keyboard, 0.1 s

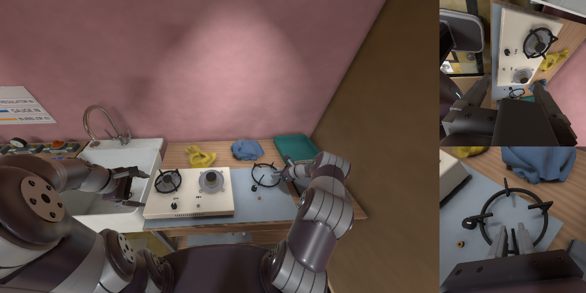R 335 744 529, -49 76 42, 65 0 76, 24. L -287 491 280, 30 90 31, -8 -30 95, 94. Base. Camera 823, 0 69 72, 100 0 0

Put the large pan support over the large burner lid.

R> x24
